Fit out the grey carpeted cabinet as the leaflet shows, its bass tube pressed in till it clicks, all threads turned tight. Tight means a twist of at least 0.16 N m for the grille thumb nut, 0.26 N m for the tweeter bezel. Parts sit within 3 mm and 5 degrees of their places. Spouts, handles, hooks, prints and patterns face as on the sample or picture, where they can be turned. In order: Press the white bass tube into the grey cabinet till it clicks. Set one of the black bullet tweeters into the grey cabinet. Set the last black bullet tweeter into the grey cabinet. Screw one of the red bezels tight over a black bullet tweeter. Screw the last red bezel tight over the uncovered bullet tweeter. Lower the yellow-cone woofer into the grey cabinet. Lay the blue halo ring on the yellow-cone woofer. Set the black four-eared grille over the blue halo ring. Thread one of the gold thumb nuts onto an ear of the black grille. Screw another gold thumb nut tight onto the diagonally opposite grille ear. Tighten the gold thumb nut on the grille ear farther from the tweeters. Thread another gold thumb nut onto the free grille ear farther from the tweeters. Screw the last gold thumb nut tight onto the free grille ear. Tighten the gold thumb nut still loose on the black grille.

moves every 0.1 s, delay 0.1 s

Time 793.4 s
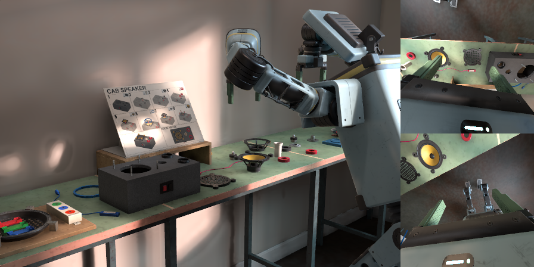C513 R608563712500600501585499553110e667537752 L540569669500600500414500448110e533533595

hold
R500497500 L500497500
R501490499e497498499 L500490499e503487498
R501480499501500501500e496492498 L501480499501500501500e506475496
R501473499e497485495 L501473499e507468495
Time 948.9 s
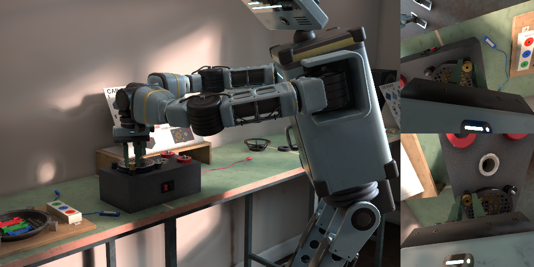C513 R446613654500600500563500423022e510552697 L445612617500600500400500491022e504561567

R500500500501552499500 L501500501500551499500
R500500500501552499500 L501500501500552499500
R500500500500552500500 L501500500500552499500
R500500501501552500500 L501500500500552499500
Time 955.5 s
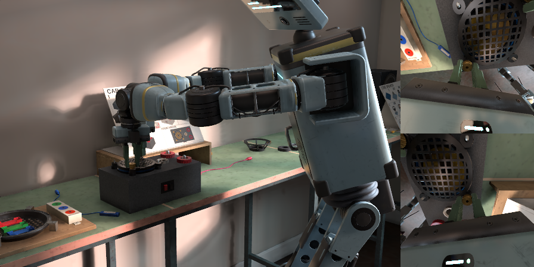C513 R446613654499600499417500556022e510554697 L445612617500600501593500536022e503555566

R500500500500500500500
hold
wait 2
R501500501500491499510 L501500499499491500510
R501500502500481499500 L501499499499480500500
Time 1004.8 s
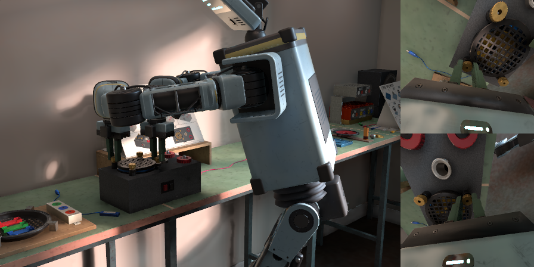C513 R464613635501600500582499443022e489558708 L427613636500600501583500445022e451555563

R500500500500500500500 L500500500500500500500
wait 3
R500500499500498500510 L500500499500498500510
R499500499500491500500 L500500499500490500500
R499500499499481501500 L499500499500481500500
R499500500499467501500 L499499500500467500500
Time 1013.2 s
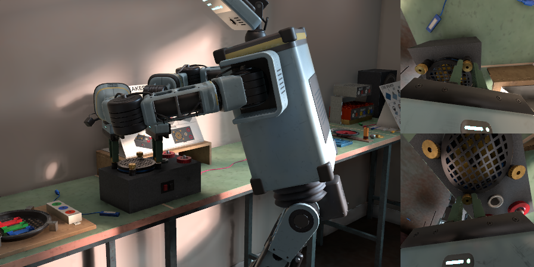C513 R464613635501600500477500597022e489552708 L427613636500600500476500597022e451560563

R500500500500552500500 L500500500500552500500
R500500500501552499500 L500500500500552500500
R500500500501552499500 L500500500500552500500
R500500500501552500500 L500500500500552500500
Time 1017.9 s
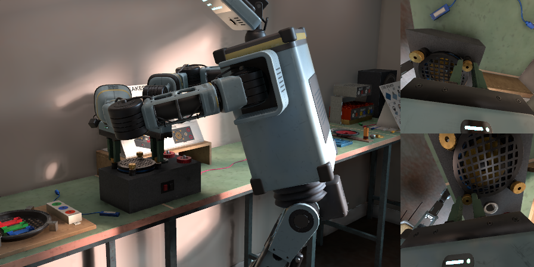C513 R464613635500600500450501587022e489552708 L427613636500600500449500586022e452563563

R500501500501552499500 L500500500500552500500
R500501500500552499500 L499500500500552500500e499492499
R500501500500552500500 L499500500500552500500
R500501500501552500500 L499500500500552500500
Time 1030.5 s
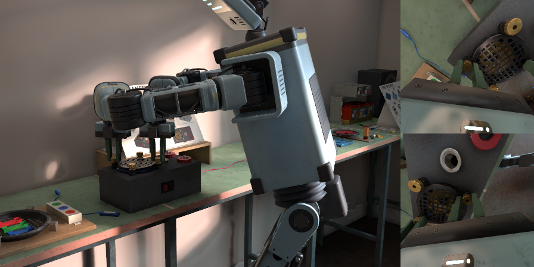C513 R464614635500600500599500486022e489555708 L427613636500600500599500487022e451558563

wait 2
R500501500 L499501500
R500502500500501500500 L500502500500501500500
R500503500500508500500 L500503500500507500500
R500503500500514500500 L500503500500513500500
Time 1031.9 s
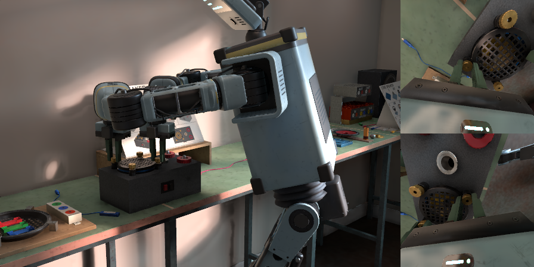C513 R464614635500600500593500462022e489556708 L427613636500600501592500460022e451557563

R499501500500501500540 L500501499500501500540
R499500500500501500540 L500500499500500500540
R500499500500501500540 L500499500500500500540
R501497500500500500528 L500496500
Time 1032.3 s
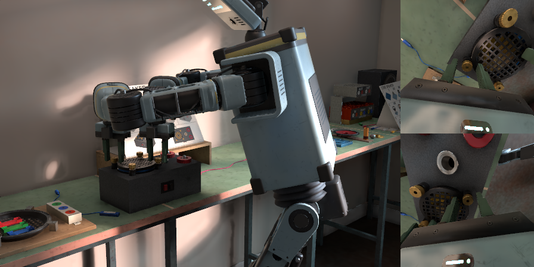C513 R464614635500600500592500462056e489556708 L427613636500600501592500460059e451557563

R502488500 L498488499
R505477501500498500500 L494479497499498500500
R519467506500493500500 L487479494499495500500
R535464510500487500500 L483485492500494500500
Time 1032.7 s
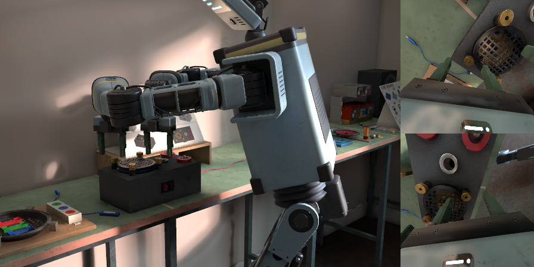C513 R468605636500600500594500466070e489551710 L424606635500600500593500463070e451554563

R546466513500484500500 L488492494500496500500
R548472514501484500500 L495498497
R540480512501487500500
R528487508500490500500
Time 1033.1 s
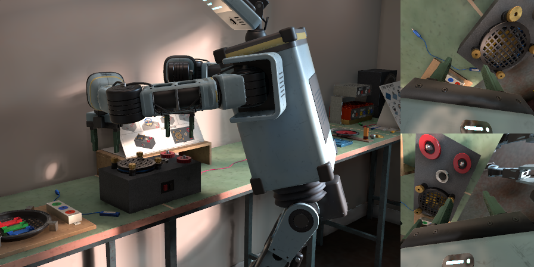C513 R486593641499600500599501487070e491545718 L421604633500600500594500466070e451553562

R515494504
R505498501500498499500
hold
R500501500
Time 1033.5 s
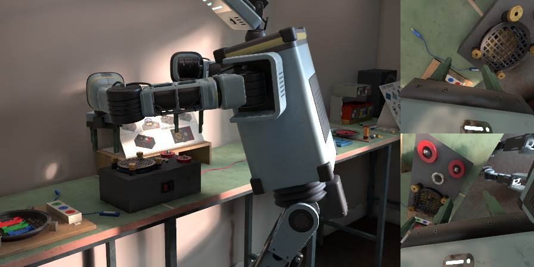C513 R490591642499600500600501492070e491544719 L421604633500600500594500466070e451553562

hold
hold
R500500500
hold
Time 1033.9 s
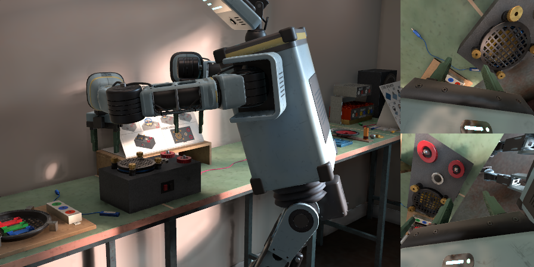C513 R490591642500600500600500492070e491545719 L421604633500600500594500466070e451553562

hold
hold
hold
hold
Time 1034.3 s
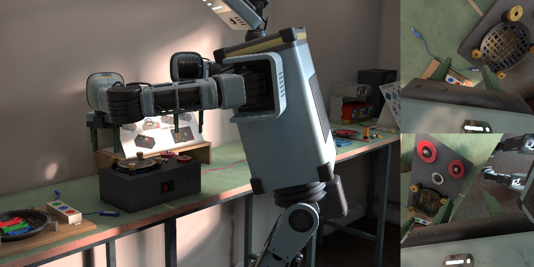C513 R490591642500600500600500492070e491545719 L421604633500600500594500466070e451553562

hold
hold
hold
hold
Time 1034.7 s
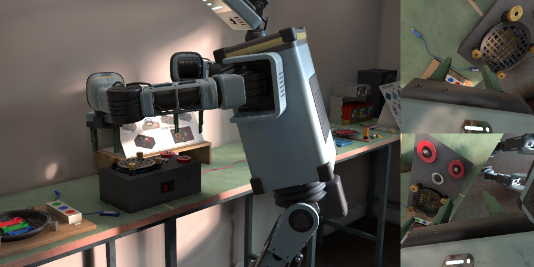C513 R490591642500600500600500492070e491545719 L421604633500600500594500466070e451553562

done
